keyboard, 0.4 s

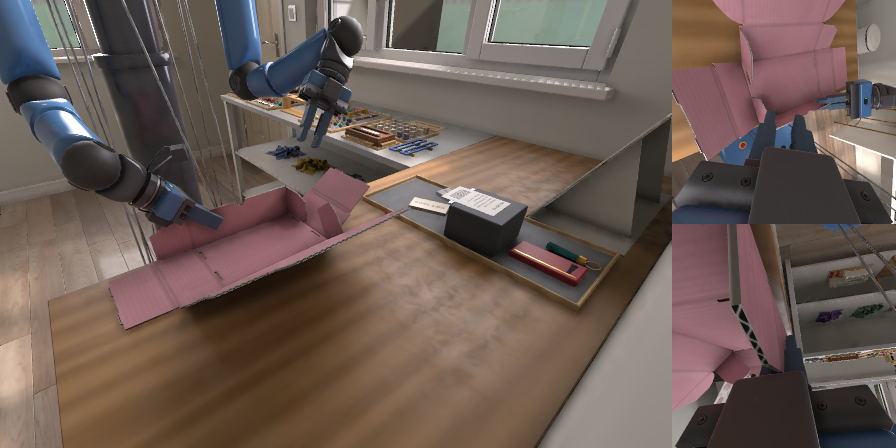R -250 348 577, 56 70 44, -64 3 77, 7. L -54 208 670, -33 80 -51, -85 -48 -20, 22. Base. Camera 1158, 0 53 85, 100 0 0

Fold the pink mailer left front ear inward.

R> x7 L> a37 f6 s7 i2 e21 l16 z7
